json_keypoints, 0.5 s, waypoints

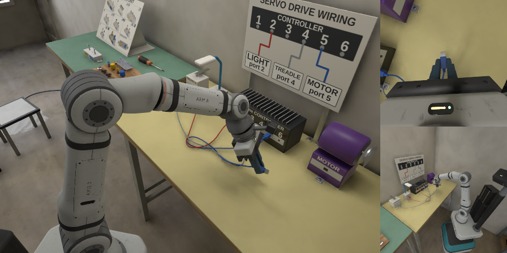R 343 -440 64, -9 -45 -89, -98 21 0, 14. Base. Camera -245 -354 681, 76 17 -63, 20 -98 -1
{"arm": {"points": [354.2, -386.5, 171.2, 359.3, -443.7, 64.5, 326.2, -436.5, 64.3]}, "base": [0.0, 0.0, 0.000]}

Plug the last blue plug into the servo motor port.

{"arm": {"points": [312.5, -479.0, 175.2, 347.1, -528.7, 70.7, 321.8, -538.8, 70.6]}, "base": [-0.1, 0.0, 0.000]}
